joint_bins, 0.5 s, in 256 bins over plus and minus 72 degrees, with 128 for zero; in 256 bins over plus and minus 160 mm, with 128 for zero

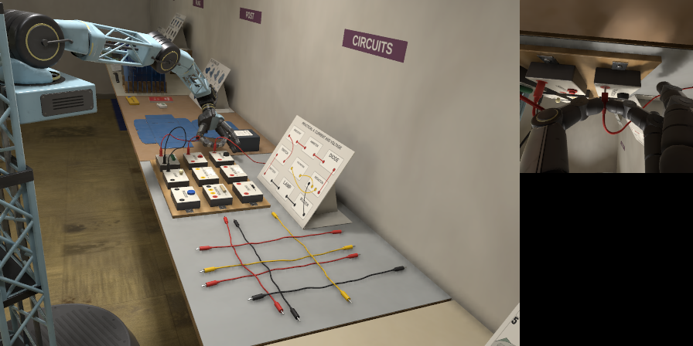R joints -9 94 24 34 -57 100 58, 811 58 74, -39 -67 -63, 88 -47 -4, 3, tips 0 -17 160, 30 94 177, 0 10 162, -30 93 177. Torso joints 707. Base. Camera -431 -1201 712, 72 58 -39, 65 -75 8

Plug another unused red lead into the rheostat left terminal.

128 128 128 127 128 128 128 0 128 133 124 128 129 127 128 119 120 128 129 127 128 128 128 128
